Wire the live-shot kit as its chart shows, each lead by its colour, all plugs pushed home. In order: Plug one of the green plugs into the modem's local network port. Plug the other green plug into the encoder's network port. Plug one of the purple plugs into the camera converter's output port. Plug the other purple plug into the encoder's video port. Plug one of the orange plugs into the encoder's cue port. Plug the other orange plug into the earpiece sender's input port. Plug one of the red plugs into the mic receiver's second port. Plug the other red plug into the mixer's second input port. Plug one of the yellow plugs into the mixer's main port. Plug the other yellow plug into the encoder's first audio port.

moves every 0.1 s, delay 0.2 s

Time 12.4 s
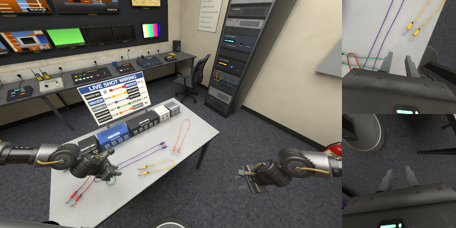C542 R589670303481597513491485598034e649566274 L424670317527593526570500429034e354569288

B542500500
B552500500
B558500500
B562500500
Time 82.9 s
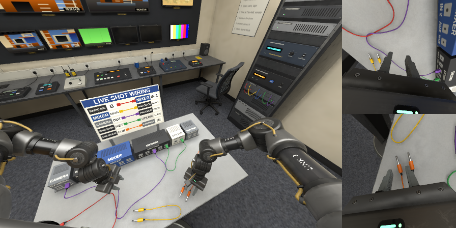C542 R526688297479593468417500555035e588584317 L432670301516598507517490598035e366572303

R500505501501498500500
R500511501501496500500
R500517501500495500500
R500519501500496500500
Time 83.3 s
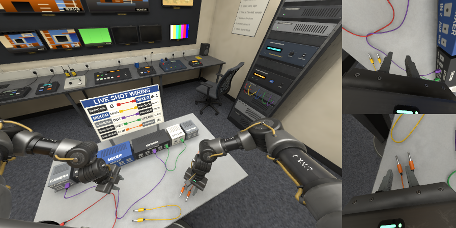C542 R526690297480593469415500553035e587586316 L432670301516598507517490598035e366572303

R500517501
R500513500
R500508500e501509496
R500505499e504509495
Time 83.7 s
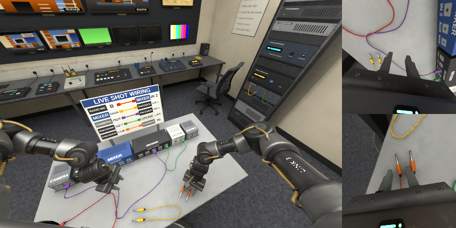C542 R526697297481593468414500550035e584590315 L432670301516598507517490598035e366572302

R501503500
R500501501500500500465
R500500500
hold
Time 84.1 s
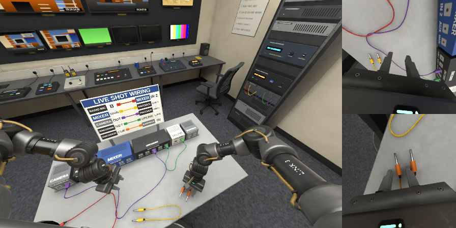C542 R526699297481593468414500550035e585593314 L432670301516598507517490598035e366572303

hold
hold
hold
hold
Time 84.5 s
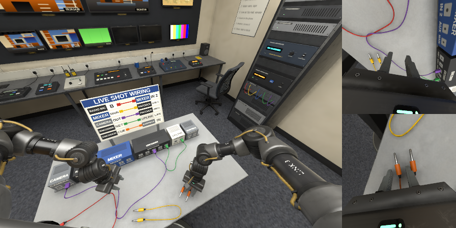C542 R526698297481593468414500550022e585593314 L432670301516598507517490598035e366572303

hold
R500498500
R500490500500501500500
R499480501500503500500
R496468506500509500500
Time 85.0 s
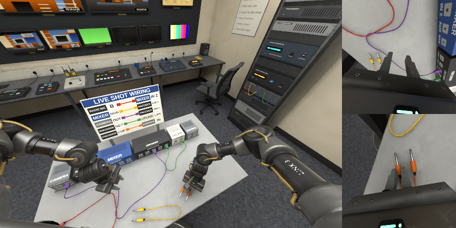C542 R526697297481593468414500551013e585592314 L432670301516598507517490598035e366572302

R491461511500516500500
R486466518500526500500
R481475522500533501500e514493498
R479485526500538501500e510502496
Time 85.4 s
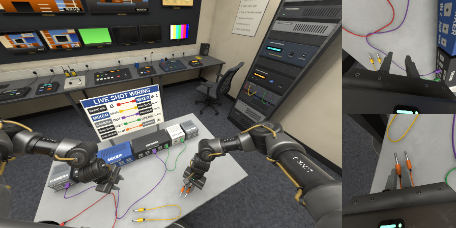C542 R524685301477593472423500564013e591585315 L432670301516598507517490598035e366572303

R478492526500539501500e505507496
R479497526500539500500
R479497526500538500500
R478497526500539500500
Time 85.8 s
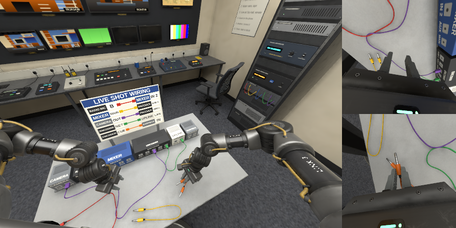C542 R514679312464593489472500596013e594587314 L432670301516598507517490598035e366572303

R478497525500539500500
R478497526501539500500
R479497526501538500500e476509502
R478497526501539501500e470508503
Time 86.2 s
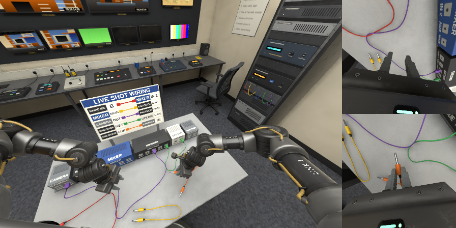C542 R506678321464593507519500598013e589592313 L432670301516598507517490598035e366572303

R478498527500539500500e464509503
R476502530500538500500e457510502
R475506535500537500500e451510500
R476513536501530500500e452510497
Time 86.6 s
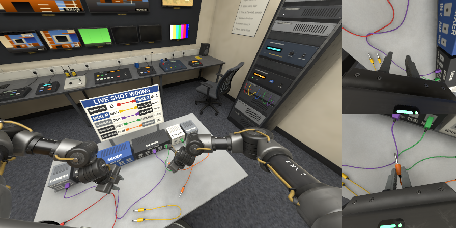C542 R496678334474593527572500570013e574596315 L432670301516598507517490598035e366572303

R479517535501522500500e457508496
R486517527501512500500 L500500500
R491513518
R496507509500501500500
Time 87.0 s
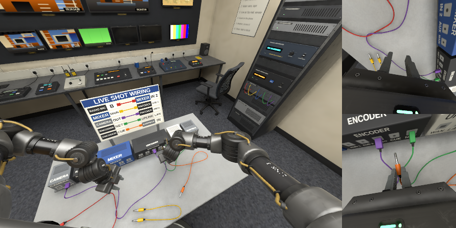C542 R488683346484593534590500544013e558599313 L432670301516598507517490598035e366572303

hold
hold
hold
hold
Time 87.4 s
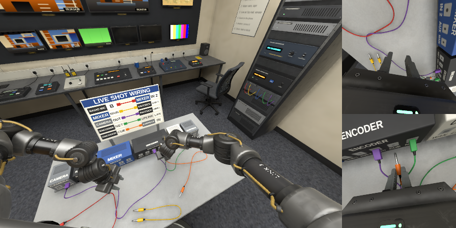C542 R487685350484593534591500542013e555599313 L432670301516598507517490598035e366572303

R499501503
R498502505
R497502506499499500500
R497502507
R497501507
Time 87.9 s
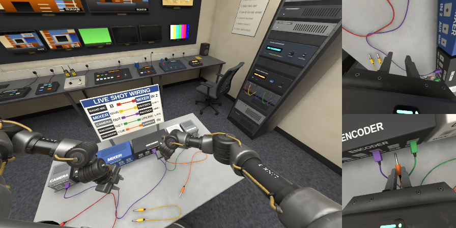C542 R486686351484593534591500542013e553599312 L432670301516598507517490598035e366572303

R497500506
R498499507
R497499507
R497500507
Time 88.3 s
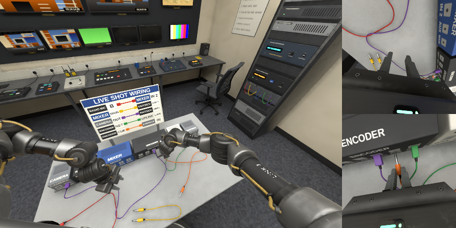C542 R485686355484593533591500542013e551599312 L432670301516598507517490598035e366572303

R496500507
hold
hold
hold
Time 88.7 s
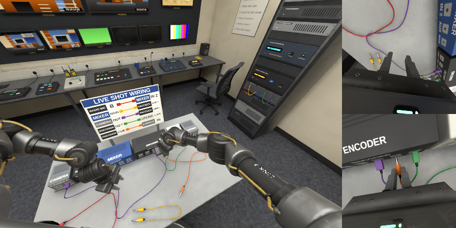C542 R483686357484593533591500542013e548598312 L432670301516598507517490598035e366572303

hold
R498500504
R497500507
R496500510
R494499512
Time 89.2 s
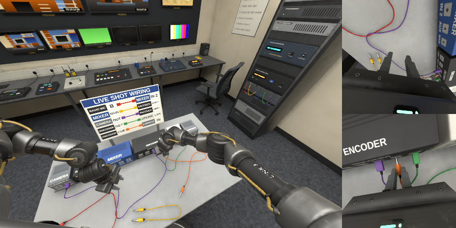C542 R483687358484593533590500543013e547598312 L432670301516598507517490598035e365572303

R494500512
R494500514
R493500515
R493500516
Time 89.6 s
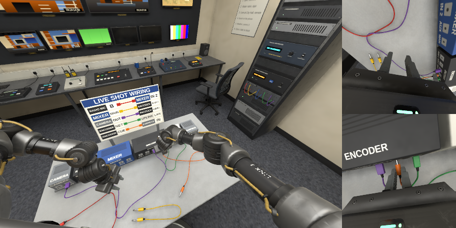C542 R482687360485594531590500543013e542597313 L432670302516598508517490598035e365572304

R495500512
hold
hold
R498500504
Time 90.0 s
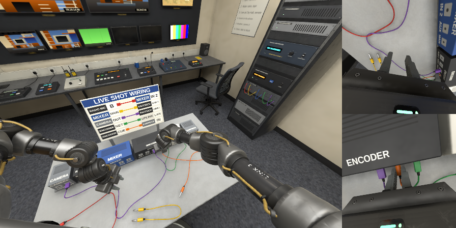C542 R481686362485594532590500543013e540596312 L432670301516598507517490598035e365572303

R500500501
R500500500
R501500499
R501500498
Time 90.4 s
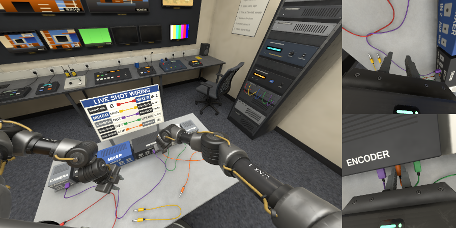C542 R481686361485593533591500542013e543597311 L432670301516598507517490598035e366572302

hold
hold
R501500499500500500519
hold
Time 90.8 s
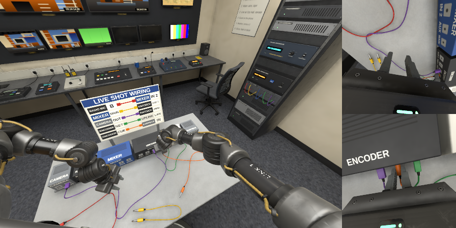C542 R481686361484593533591500542013e543597311 L432670301516598507517490598035e366572302

hold
hold
hold
R500500500
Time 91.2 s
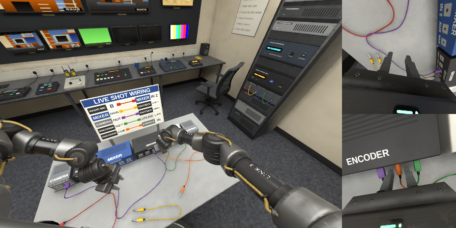C542 R481687361484593533591500542032e543597311 L432670301516598507517490598035e366572303

R500498499
R502492495500499500500
R505484490500498500500e517491508
R510475480500493500500
R515471472500487500503
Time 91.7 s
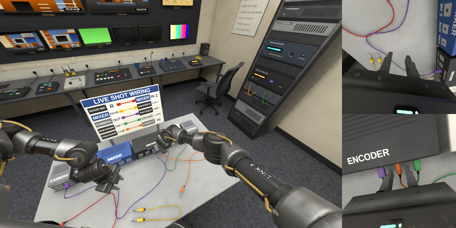C542 R482685360484593533590500543032e547596313 L432670301516598507517490598035e366572302

R520474466500477500500
R523483463499468500500
R523493463499463500500
R521499465499461500500e540490502
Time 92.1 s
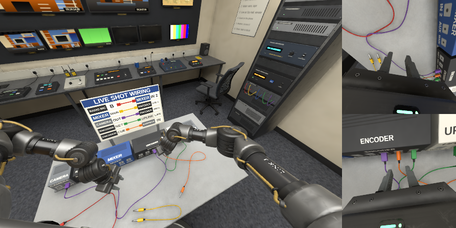C542 R488674349477593529578500563035e565591317 L432670301516598507517490598035e366572302

R520503467500461500500e533489501
R520504469500461500500e528490500
R519504469499461500500
R520504468499461500500
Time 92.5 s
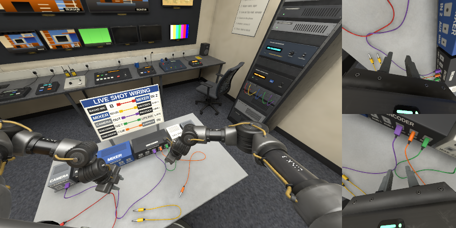C542 R498674333465593511529499596035e579587317 L432670301516598507517490598035e366572302

R520503469499462500500
R520504469499462500500
R519504469499463500500
R519505469500462500500e498489504
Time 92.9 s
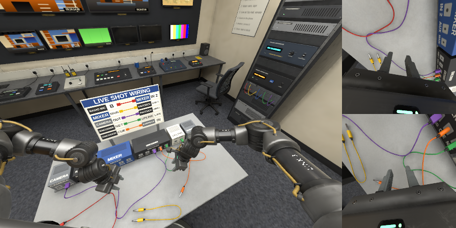C542 R505675322464593493482500598035e585584317 L432670301516598507517490598035e365572303

R520506468500462500500
R519509469499463500500
R518516473499467500500
R514522479499473500500
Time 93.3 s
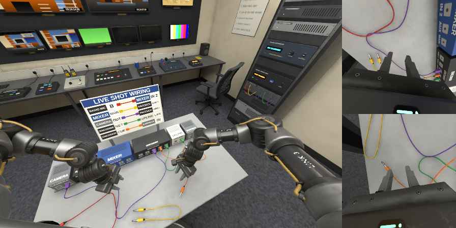C542 R514678308474593474430500572035e584581319 L432670301516598507517490598035e366572303

R509523486500483500500
R504520493500492500500
R501512498500497500500
R501505499
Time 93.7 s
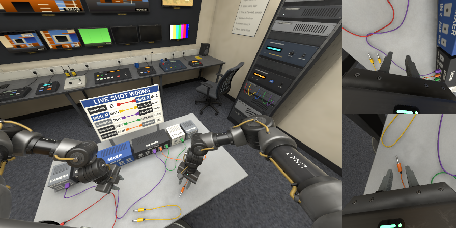C542 R518686302481593468414500551035e580585318 L432670301516598507517490598035e366572302

hold
hold
hold
R500505501500501500500
R499512501
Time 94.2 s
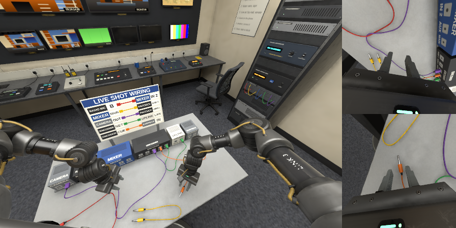C542 R518688302482593467413500549035e579586318 L432670301516598507517490598035e366572303

R499518501500501500500
R499520501
R500517501
R500513500e495506498
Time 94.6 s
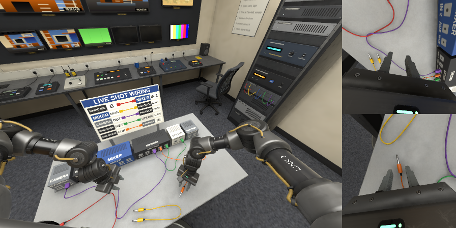C542 R518694302481593467414501550035e578590317 L432670301516598507517490598035e366572302

R501509500
R500505500
R500502500
R500501500501500500465
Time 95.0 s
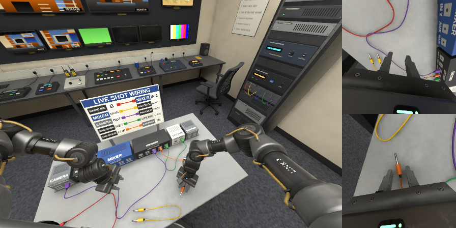C542 R518698302481593467414500550035e576592316 L432670301516598507517490598035e366572303

hold
hold
hold
hold
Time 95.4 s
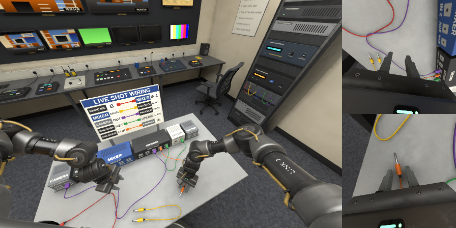C542 R518698302481593468414500550022e576592316 L432670301516598507517490598035e366572302

hold
R500498500
R501491500500501500500
R501481500500503500500
R504469502500508500500
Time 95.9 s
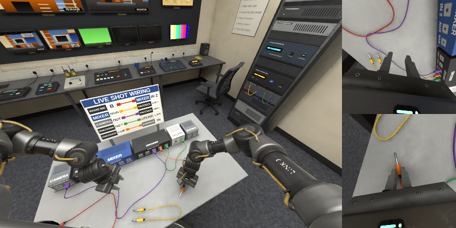C542 R518698302481593468414500551013e577591316 L432670301516598507517490598035e366572302

R507461504500515500500
R512464506500524500500
R515473508499532501500e545488491
R517483509499536501500
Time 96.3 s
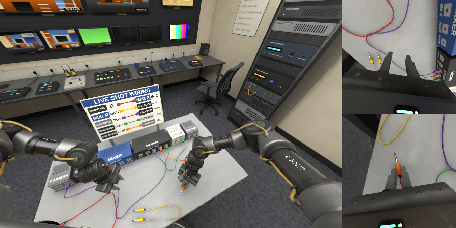C542 R520684304476593473426500567013e588584317 L432670301516598507517490598035e366572302

R517490510500536500500
R516494509500536500500
R516495509500536500500
R516496509500536501500
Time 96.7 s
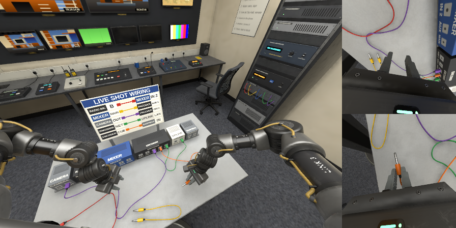C542 R527679308465593488467500595013e605584310 L432670301516598507517490598035e365572302

R516496509500536500500e524504484
R516496509500535500500e520503486
R516496509500535500500e517503487
R516496509500536500500e514505488
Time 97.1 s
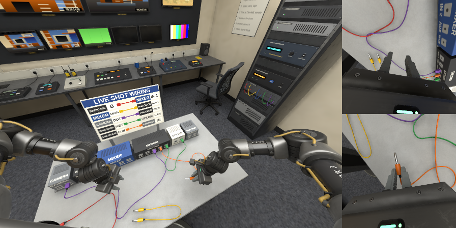C542 R532677311463593504511500599013e615586304 L432670301516598507517490598035e365572303

R516496509501536500500e509503492
R515497508501532500500
R512497507500527500500
R509497505500520500500
